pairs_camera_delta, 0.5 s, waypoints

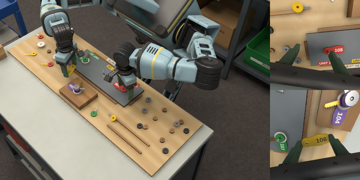R -293 -97 1430, 1 65 76, -34 72 -61, 71. L -40 1 1338, -1 65 76, -47 -68 57, 79. Base. Camera 1097, 0 -65 -76

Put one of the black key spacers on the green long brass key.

R: position x=+56 y=-12 z=-1 rotation rx=+0.7 ry=+31.0 rz=+36.7 grip=-10 | L: position x=+50 y=+100 z=-62 rotation rx=-0.1 ry=+23.2 rz=+26.6 | base forward=+0 left=+0 turn_left=+0.0
